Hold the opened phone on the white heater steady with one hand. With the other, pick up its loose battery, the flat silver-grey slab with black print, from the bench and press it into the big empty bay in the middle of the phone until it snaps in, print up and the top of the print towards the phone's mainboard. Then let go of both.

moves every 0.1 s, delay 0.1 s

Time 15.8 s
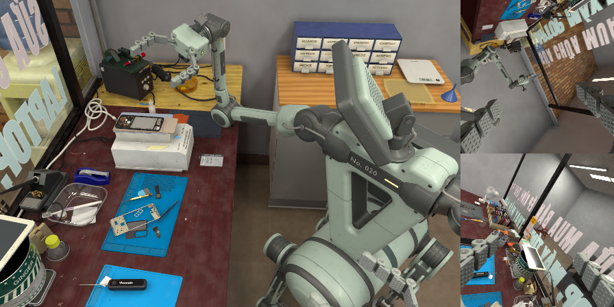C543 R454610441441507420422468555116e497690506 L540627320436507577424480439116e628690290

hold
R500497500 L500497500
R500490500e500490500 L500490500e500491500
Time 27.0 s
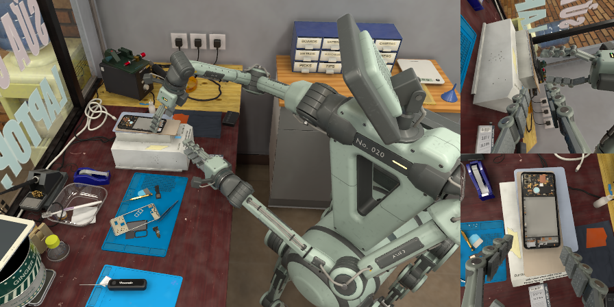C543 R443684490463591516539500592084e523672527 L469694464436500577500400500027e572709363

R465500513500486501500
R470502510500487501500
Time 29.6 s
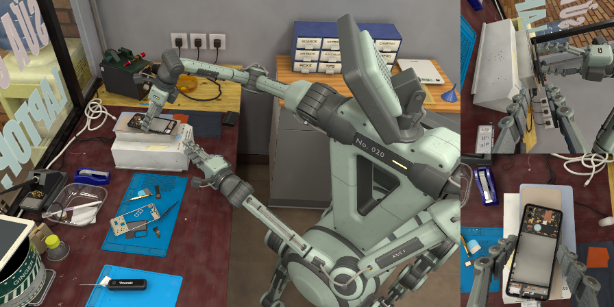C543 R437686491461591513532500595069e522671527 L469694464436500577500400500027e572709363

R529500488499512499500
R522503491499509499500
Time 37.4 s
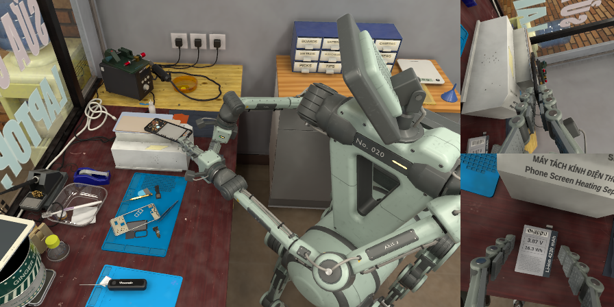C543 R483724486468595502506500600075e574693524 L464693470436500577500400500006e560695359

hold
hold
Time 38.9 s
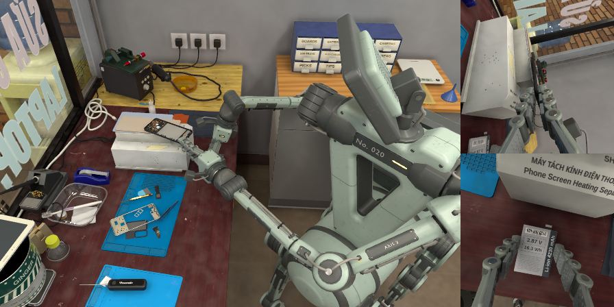C543 R483722486468595502506500600057e574693524 L464693470436500577500400500006e560695359

R504459506 L501500500
R504451507
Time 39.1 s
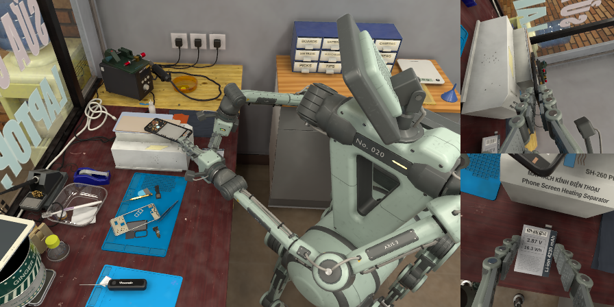C543 R484717487468595502506500600057e572692525 L464693470436500577500400500006e560695359

R504448508500501500500
R503447508e472483512
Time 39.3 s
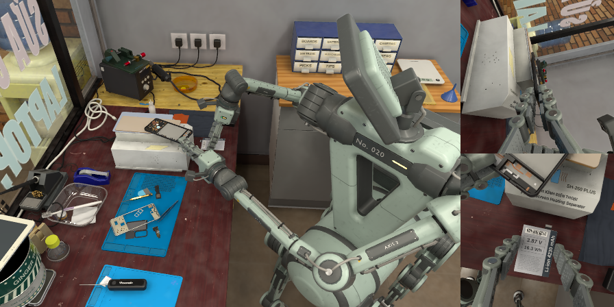C543 R485706489468595502506500600057e568690526 L464694470436500577500400500006e560695360

R499448507500502500500e472468518
R486454502500508500500e462461518
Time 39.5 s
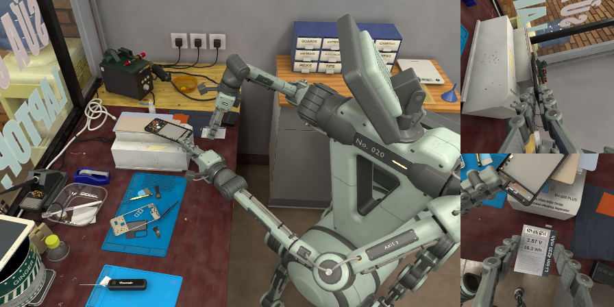C543 R486692491467594502507501600057e563687529 L464694470436500577500400500006e560695359

R473464497500514500500e452460512
R463480493501517500500e452464507
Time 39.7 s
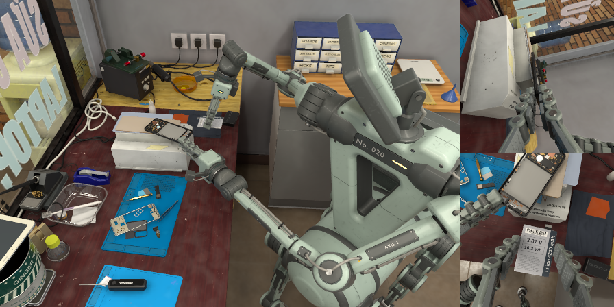C543 R482682491468595504515501599057e555678533 L464693470436500577500400500006e560695359

R459494490501518500500
R458502488500517500500
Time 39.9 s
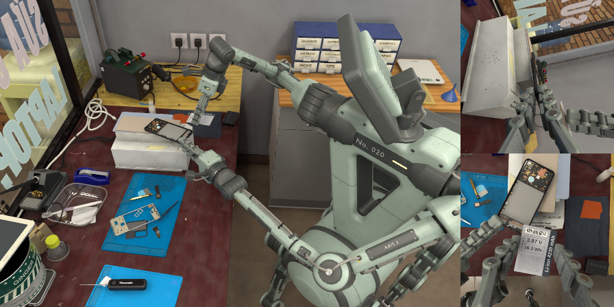C543 R476679490469595508525500597057e544670534 L464693470436500577500400500006e560695360

R459505489500515501500e462486492
R466507493500510502500e474496492
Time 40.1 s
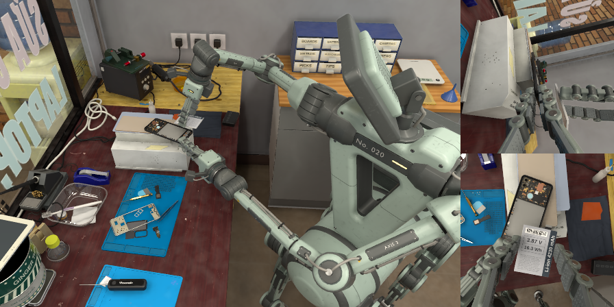C543 R466679487471595512538500593057e534665534 L464694470436500577500400500006e560695360

R473509496500506502500e483497494
R480510498e489500495
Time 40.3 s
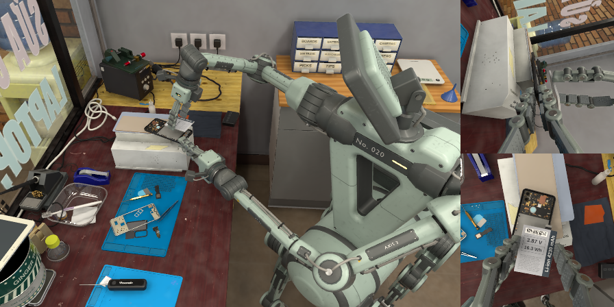C543 R457681486472595515546500589057e527663532 L464693470436500577500400500006e560695360

R485508499e492505495
R492504500e497506497
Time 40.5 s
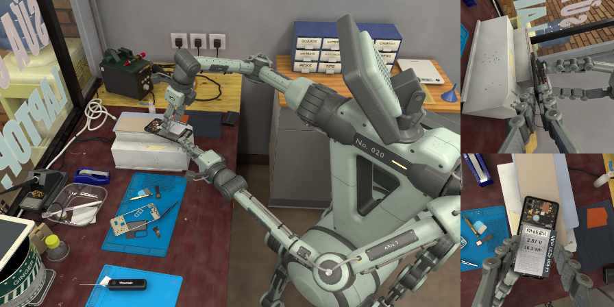C543 R454683485472595516548500588057e524663531 L464694470436500577500400500006e560695360

hold
hold
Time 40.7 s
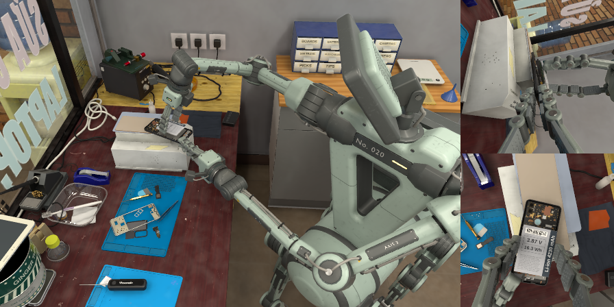C543 R452684485471594515547500588057e523664530 L464693470436500577500400500006e560695360

hold
R500503500
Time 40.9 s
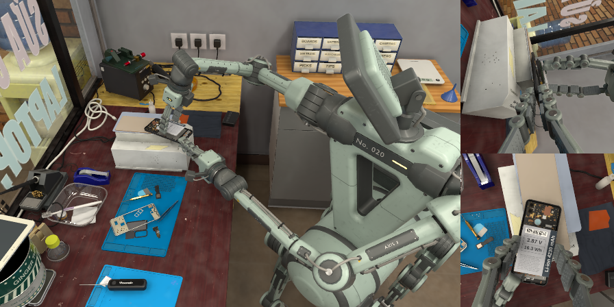C543 R452684485471594515547500588057e524664530 L464694470436500577500400500006e560695360

R500506500
R500507500
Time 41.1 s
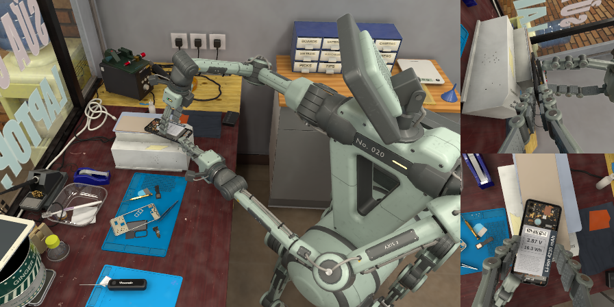C543 R452685485471594515547500588057e524664530 L464693470436500577500400500006e560695360

R501506500
R501505500
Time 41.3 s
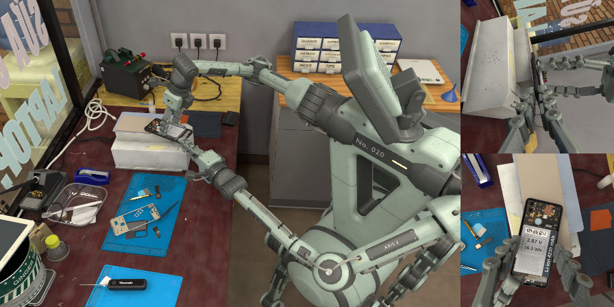C543 R452686485471594515547500588057e524665530 L464693470436500577500400500006e560695360

R500504500500500500510
R500502500500500500507
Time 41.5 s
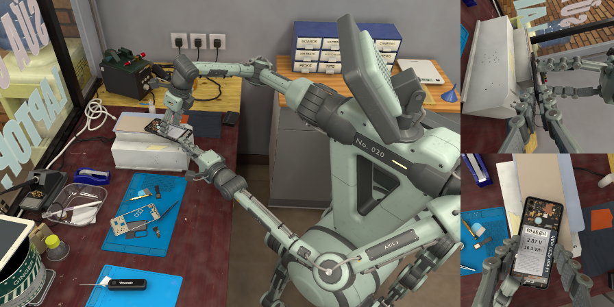C543 R452688485471594515547500588057e525665530 L464693470436500577500400500006e560695360

hold
hold
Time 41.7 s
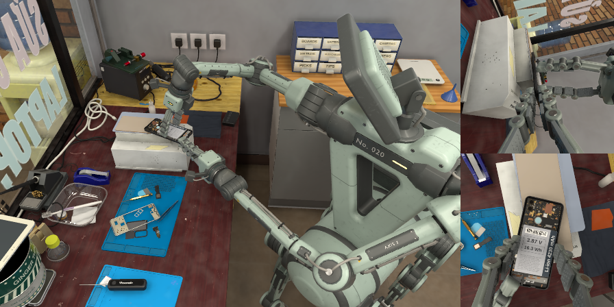C543 R452688485471594515547500588059e525665530 L464694470436500577500400500006e560695360

hold
hold
